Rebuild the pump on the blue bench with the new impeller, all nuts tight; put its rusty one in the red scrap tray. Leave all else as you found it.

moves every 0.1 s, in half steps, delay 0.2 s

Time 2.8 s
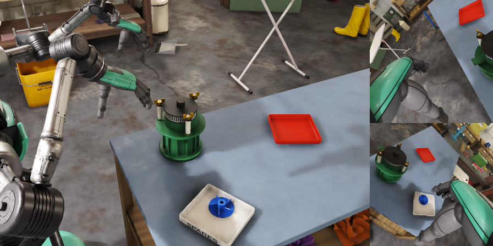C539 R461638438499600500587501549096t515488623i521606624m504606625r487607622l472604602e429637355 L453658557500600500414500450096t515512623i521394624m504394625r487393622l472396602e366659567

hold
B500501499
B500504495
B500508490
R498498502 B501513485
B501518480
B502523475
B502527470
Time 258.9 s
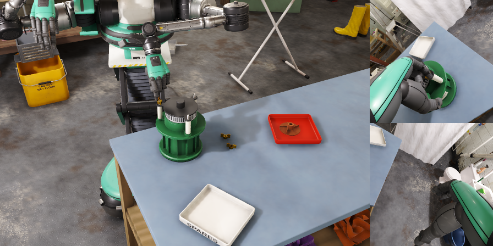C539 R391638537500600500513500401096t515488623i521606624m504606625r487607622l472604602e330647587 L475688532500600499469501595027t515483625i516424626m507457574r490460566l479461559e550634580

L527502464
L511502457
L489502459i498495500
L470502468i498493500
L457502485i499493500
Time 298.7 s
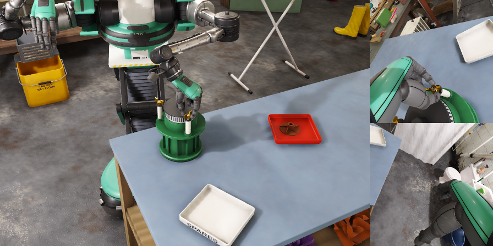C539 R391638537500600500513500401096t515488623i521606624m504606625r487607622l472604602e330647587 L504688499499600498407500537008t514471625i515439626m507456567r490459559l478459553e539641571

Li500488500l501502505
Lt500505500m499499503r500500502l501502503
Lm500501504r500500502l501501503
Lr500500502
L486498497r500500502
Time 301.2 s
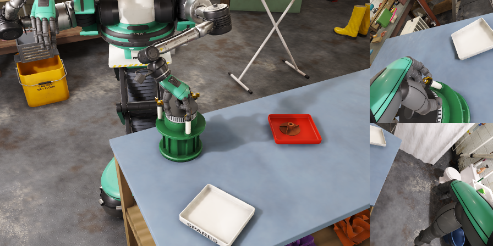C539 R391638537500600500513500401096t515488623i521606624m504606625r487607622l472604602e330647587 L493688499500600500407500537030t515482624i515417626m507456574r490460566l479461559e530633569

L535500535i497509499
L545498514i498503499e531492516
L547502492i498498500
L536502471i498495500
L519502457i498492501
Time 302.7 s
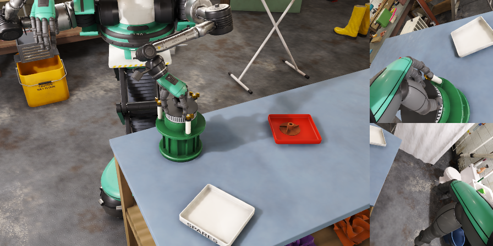C539 R390638537501600500513500401096t515488623i521606624m504606625r487607622l472604602e330647587 L493688503500600499407500538028t515482624i517422626m507456574r490460566l479461559e534632570

L545502485i498498499
L533504466i498495500
L511504457i498491501
L489502457i499491501
L470502470i500493501
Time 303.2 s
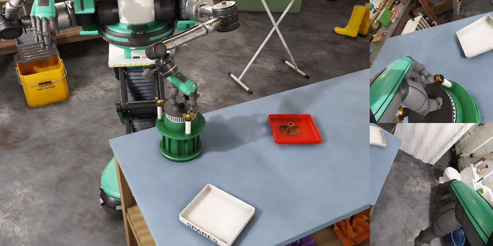C539 R391638538500600500513500401096t515488623i521606624m504606625r487607622l472604602e330646587 L501687502500600500407500537024t515482624i514430624m507456574r490460566l479461559e536633571

L459500489
L459500511i502501500
L470498530i502504500
L487500539i502507500e513490507
L509500541i501508500
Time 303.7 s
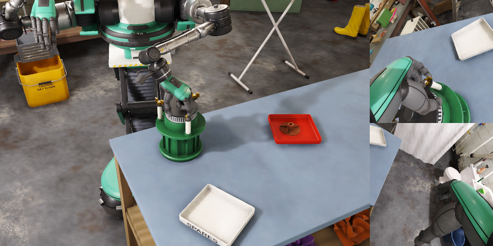C539 R391638537500600500513500401096t515488623i521606624m504606625r487607622l472604602e330646587 L494688498500600500407500537030t515482624i514417626m507456574r490460566l479461559e530633568

L519490536i499509499
L521472520
L524466498i498501499
L536476479i498498500
L541490469i498498500
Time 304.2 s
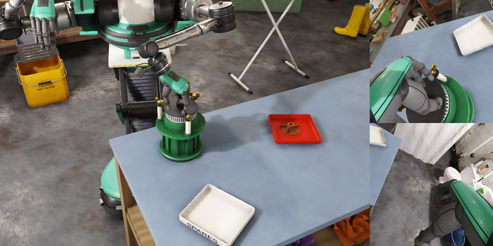C539 R391638537500600500513500401096t515488623i521606624m504606625r487607622l472604602e330646587 L495685505500600500407500538025t515482624i517428625m507456574r490460566l479461559e535631571

L539498469i499498501
L530500478
L515498491
hold
hold
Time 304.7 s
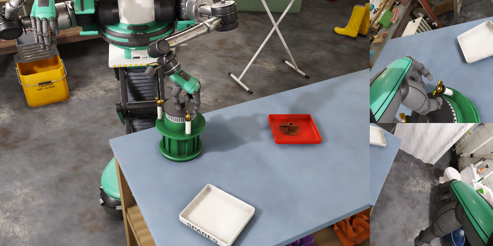C539 R391638537500600500513500401096t515488623i521606624m504606625r487607622l472604602e330646587 L504683499500600500407500537026t515482624i515424626m507456574r490460566l479461559e537631572

hold
L500506500t500497500i501504500
L500510500t500491500i501507500
L500514500t500489500
L500512500t500496500i500506500
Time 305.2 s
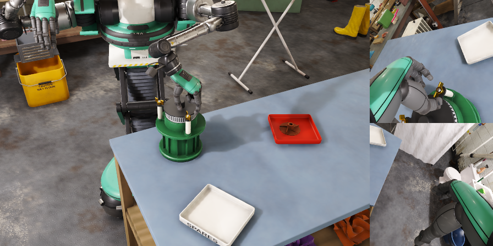C539 R391638537500600500513500401096t515488623i521606624m504606625r487607622l472604602e330646587 L504683499500600500407500537024t515481624i515426626m507456574r490460566l479461559e537631572

L498512500t500496500i500505500
L498512502t500497499i500505499m500500499
L500514502t500499500i500502500m499500500
L500512500500504500500t500498499i500504499
L500506500500522500500t500496499i500506499m500500498r500500498l500500498e515494509
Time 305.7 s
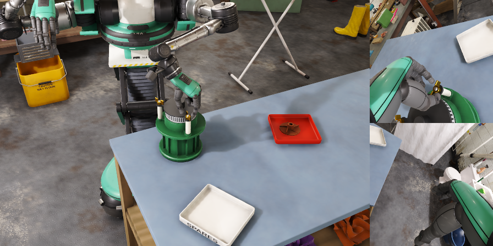C539 R391638537500600500513500401096t515488623i521606624m504606625r487607622l472604602e330646587 L503687499500600500407500537010t515471624i516435625m507456574r490460566l479461559e537633571

L500502502500546500500t500500501i499500500m500500501r500500501l500501500
L502500504500572500500m500500501r500500501l500500501
L502500504500592500500t500502501i500497501l500500501
L502498502500602500500t500501500i500498500e574504556
L500498502500604500500
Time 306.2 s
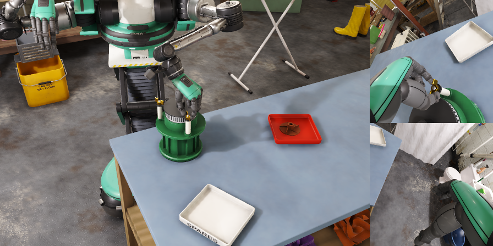C539 R391638537501600500513500401096t515488623i521606624m504606625r487607622l472604602e330646587 L504688499500600500427500568009t515471625i515436626m506457574r490460566l479461559e547633578

L500498500500604502500
L500498500500600502500t498500500e548518548
L500498500500586502500i500501500
L500498500500570500500
L500498500500560500500t497500499
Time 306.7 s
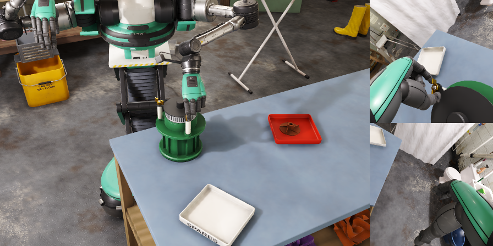C539 R391638537500600500513500401096t515488623i521606624m504606625r487607622l472604602e330647587 L504688499500600500505500600011t516471625i515434626m506456575r490460566l478461560e560636590

L500498500500558500500i500502499
L500500502500558502500
L500498502500558500500i501503499
L500498502500552500500e493512489
L500498502500544500500t499495499i501506499m500500498r500500498l500500499
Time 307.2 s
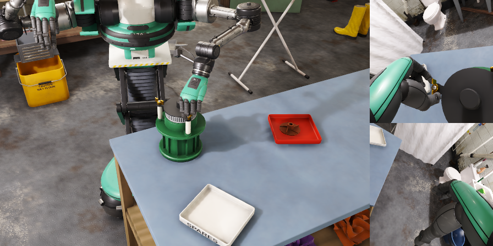C539 R391638537500600500513500401096t515488623i521606624m504606625r487607622l472604602e330647587 L504688499500600500554500584011t516472624i515434625m506456575r490460566l478461560e562641590

L500498502500528500500m500500497r500500497l501500497
Lm500500497r500500497
Li501507498m500500497r500500497l501499497
Lm500500497r500500497
hold
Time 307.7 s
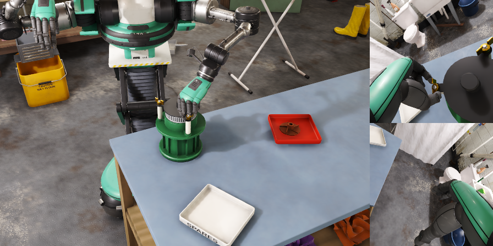C539 R391638537500600500513500401096t515488623i521606624m504606625r487607622l472604602e330646587 L505688499500600500574500568011t518471624i515434625m506456571r490460563l479461556e560642589

L498498502500492500500t497496499i501505499l500500499
L500496502500478500500t497500500i501501500m500500501r500500502l500501501
L500484504500474500500t497505500i500496500m500500502l500501504
L500464502498484498500t497506500i500495500m500500502
L503452508t498506500i500495500m500500502r500500502l500500502
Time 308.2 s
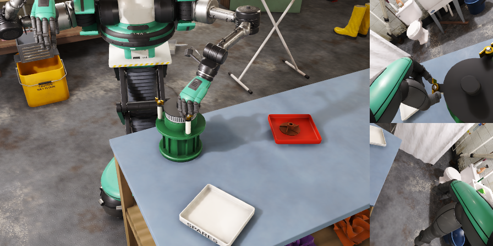C539 R391638537500600500513500401096t515488623i521606624m504606625r487607622l472604602e330646587 L504687499500600500566500576012t517472624i515433625m506456570r490460563l479461557e561641590

L513450515500500500500m500500502r500500502l500500501
L531454535t500501500i500499500m500500502r500500502e523486534
L552456556500502500500i500501500m500500502r500500502e538484559
L568460576500504500500
L574460584500504500500
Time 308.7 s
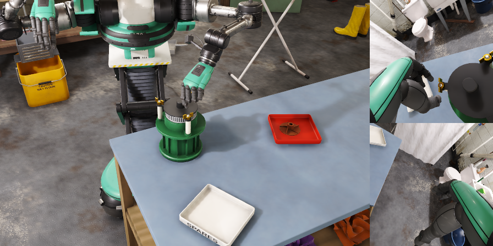C539 R391638537500600500513500401096t515488623i521606624m504606625r487607622l472604602e330647587 L510676506500600500564500577020t515477624i515428625m506456573r490460565l478461559e566637596

L575466588502504500500
L575466588502504500500
L578464586502504500500
L578464586502504498500
L576466584502504498500
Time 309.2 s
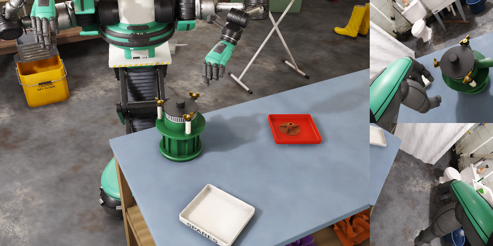C539 R391638537500600500513500401096t515488623i521606624m504606625r487607622l472604602e330647587 L529666527500600499567501575019t515477624i515429625m506456574r490460566l478461559e575640619

L572468584502504500500
L563472571
L548478554502502500500
L530486532
L513494513502502500500
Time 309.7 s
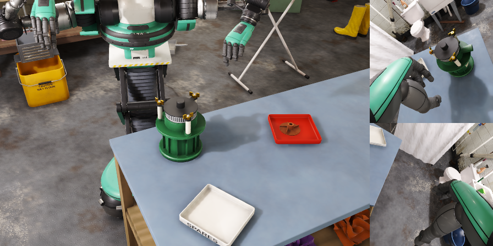C539 R391638538500600500513500401096t515488623i521606624m504606625r487607622l472604602e330647587 L545659546500600499568501573019t515477624i515429625m506456574r490460566l478461559e578643637

hold
hold
hold
hold
hold
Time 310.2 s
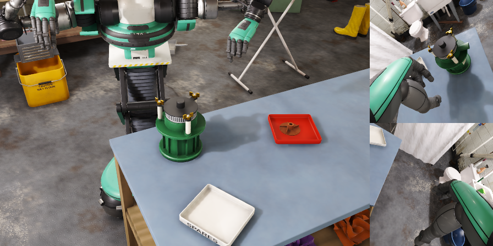C539 R391638537500600500513500401096t515488623i521606624m504606625r487607622l472604602e330647587 L547658547500600500569500572019t515477624i515429625m506456574r490460566l478461559e578643638

hold
hold
hold
hold
hold
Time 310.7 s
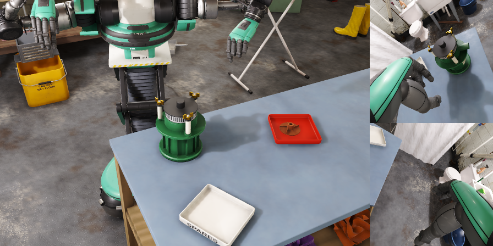C539 R391638537500600500513500401096t515488623i521606624m504606625r487607622l472604602e330647587 L547658547500600500569500572019t515477624i515429625m506456574r490460566l478461559e578643638

hold
hold
hold
hold
hold
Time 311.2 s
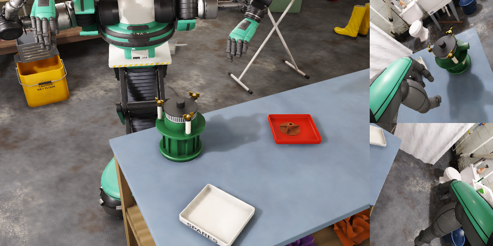C539 R391638537500600500513500401096t515488623i521606624m504606625r487607622l472604602e330647587 L547658547500600500569500572019t515477624i515429625m506456574r490460566l478461559e578643638

done
